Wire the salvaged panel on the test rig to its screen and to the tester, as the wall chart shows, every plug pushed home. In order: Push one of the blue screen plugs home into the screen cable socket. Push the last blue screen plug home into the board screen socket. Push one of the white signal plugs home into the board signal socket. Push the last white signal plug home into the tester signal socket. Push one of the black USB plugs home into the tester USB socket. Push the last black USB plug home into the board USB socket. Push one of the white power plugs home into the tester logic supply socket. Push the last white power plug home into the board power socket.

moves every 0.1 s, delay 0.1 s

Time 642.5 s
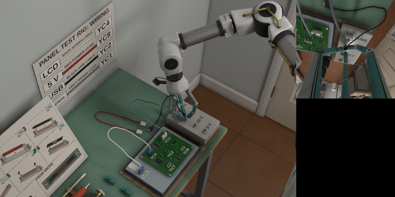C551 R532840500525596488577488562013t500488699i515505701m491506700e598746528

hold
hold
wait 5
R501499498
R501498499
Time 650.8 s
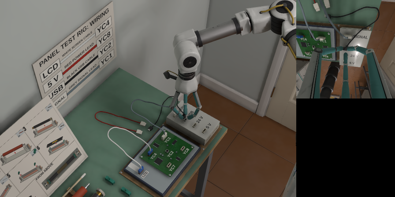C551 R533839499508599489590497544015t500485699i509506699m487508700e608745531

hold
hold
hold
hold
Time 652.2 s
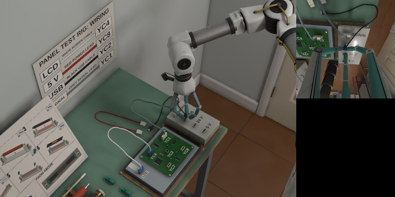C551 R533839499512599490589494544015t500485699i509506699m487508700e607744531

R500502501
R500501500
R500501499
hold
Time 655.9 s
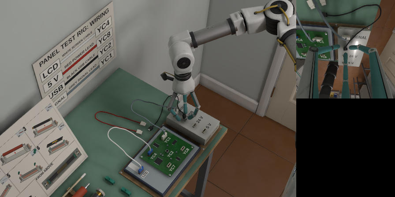C551 R532840500511599488590496544030t500471699i517510699m487508700e608745531

R502498498504520500500
R502498498504523500500
R502498498504524500500
R502498498503524500500
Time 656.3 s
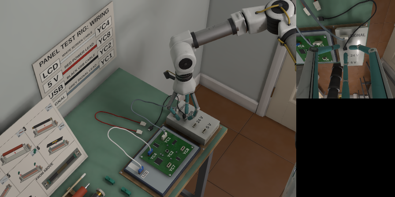C551 R533840500508599489597495525030t500471699i517510699m487508700e609745531

R501498498503524499500
R501498497503523499500
R501499497504523499500e502495500
R502499497504523500500
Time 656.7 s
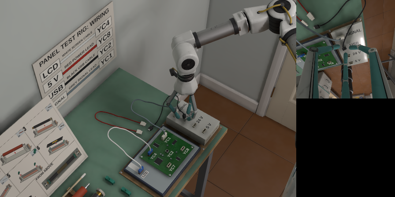C551 R533840500507599490600493499030t500471699i517510699m487508700e610744531

R502499497504524500500
R502498497504524500500
R502498497504524499500
R501499497504523499500
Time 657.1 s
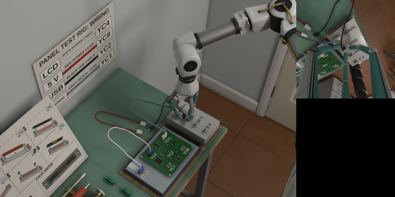C551 R533840500505600493596494473030t500471699i517510699m487508700e611743531

R501499497504523499500
R501499498504522500500
R501498498503517500500
hold
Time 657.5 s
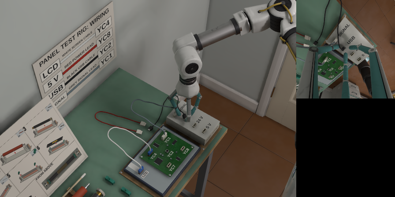C551 R533840499504600496587495450030t500471699i517510699m487508700e610742531

hold
hold
hold
hold
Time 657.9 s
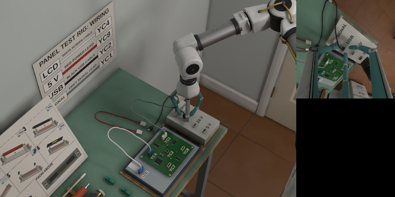C551 R533840499504600497584495445030t500471699i517510699m487508700e610742531

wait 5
Ri488493500m508496499
hold
hold
hold
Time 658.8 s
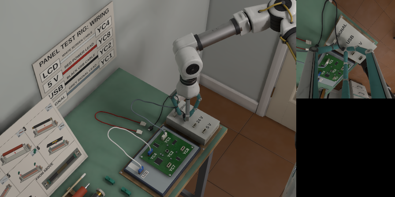C551 R533840499504600497584495445016t500471699i506504699m494504699e610742531

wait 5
R501500500498498502500
R502500501496497503500
R502500501496497503500
hold
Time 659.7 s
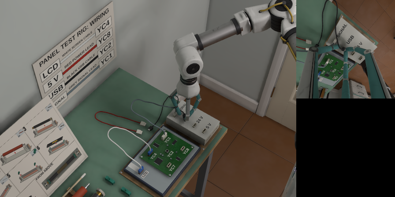C551 R533840500502600495585495447016t500471699i506503699m494504699e613743532

hold
hold
hold
Ri494497497m506496497
hold
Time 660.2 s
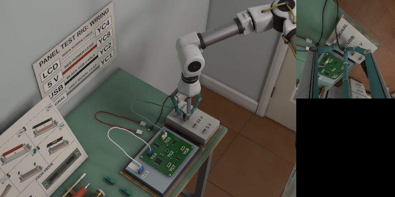C551 R533840500501600493585495448016t500471699i506503699m494504699e614744532

Ri495497497
hold
hold
hold
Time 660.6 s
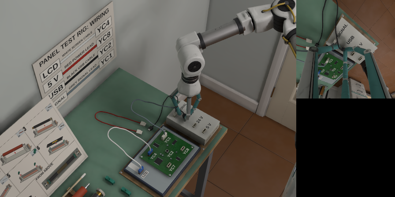C551 R533840500501600493585495448013t500471699i505501698m495501698e614744532

hold
hold
hold
Rt500513500
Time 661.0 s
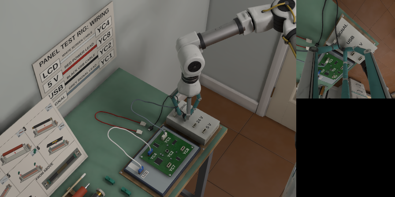C551 R533840500501600493585495448013t500471699i505501698m495501698e614744532

Rt500514500
hold
Rt500505499
Rt500507499
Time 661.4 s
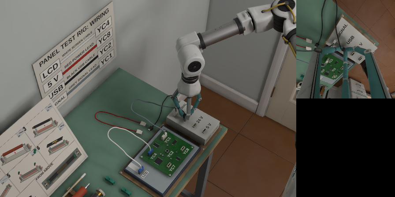C551 R533840500501600493585495448006t500482700i505502698m496502698e614744532

Rt500509498m504498498
Rt500511498
Rt500511497
hold
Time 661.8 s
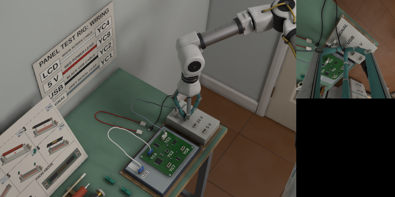C551 R533840500501600493585496448005t500486700i505504698m495504698e614744532

Ri492494496m506495497
Rt500507497i488490494m510491495
Rt500506497i484487491m513488493
Rt500505497i481484489m508493496
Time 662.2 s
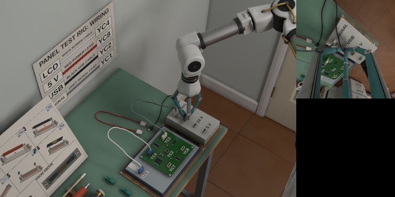C551 R533840500501600493585495448005t500484699i504502698m496502698e614744532

Ri490493496m505497498
Rt500509497i495498498
Rt500511497i497499498m505499498
Rt500512498i497498498m505498498
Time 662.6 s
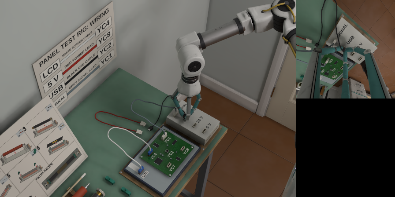C551 R533840500501600493585495448005t500485699i504503698m495503698e614744532

Rt500511499i496497498
Rt500514500i493494497m507495497
Rt500515499i489490495m511491495
Rt500517498i485486493m514487493
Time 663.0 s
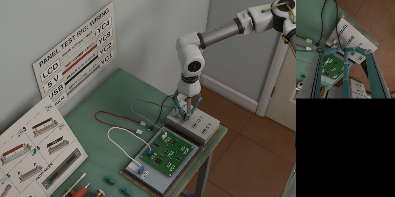C551 R533840500501600493585496448005t500487702i505504698m495504698e614744532

Rt500519495i481482490m515486493
Rt500521491i490491495m508493496
Rt500516492i494495496m505496497
Rt500513493m505496497
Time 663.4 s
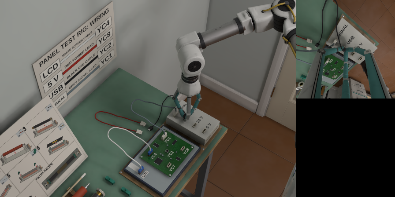C551 R533840500501600493585496448004t500488701i504505699m495505699e614744532

Rt500512493i492491495m507492496
Rt500513492i489486492m511487493
Rt500514493i485481490m515483491
Rt500516494i482478488m519479488
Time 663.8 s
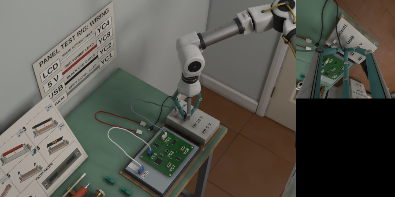C551 R533840500501600493585495448004t500486698i504503697m495503697e614744532

Rt500520496i482478488m519480488
Rt500518498m520481488
Rt500506500i496500499m504500499
Rt500513497
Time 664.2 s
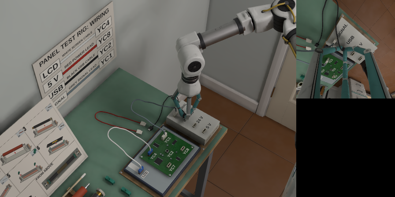C551 R533840500501600493585495448005t500482702i505499697m497500697e614744532

Rt500520494
Rt500523492
Rt500524490i494495498m505495498
Rt500522490i490489496m508488496
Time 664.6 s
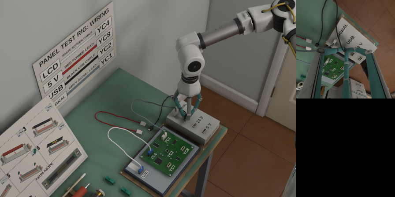C551 R533840500501600493585495448006t500491699i505508698m496508698e614744532

Ri486481492m512481492
Rt500517492i484474489m515473488
Rt500515494i485470487m515470487
Rt500517494i485470486m514470486
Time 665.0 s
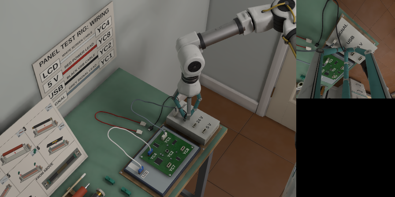C551 R533840500501600493585495448003t500485700i504502698m495501698e614744532

Rt500523493i484472486m516473486
hold
hold
hold
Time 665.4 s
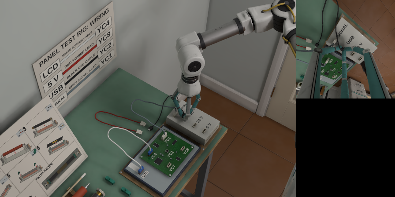C551 R533840500501600493585495448009t500479702i503496697m495496697e614744532

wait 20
R502498496504501501500
R504498493509503503500
R505498490513504504500e496489498
R505498489516504504500e491486497
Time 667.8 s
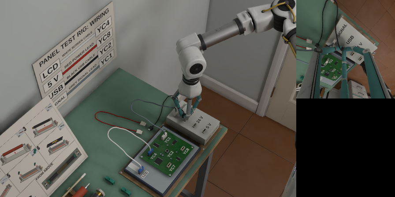C551 R534840499499600500584501446009t500479702i503496697m495496697e613742531

R504499490516504503500
R504500490516503503500
R503500493511503502500
hold
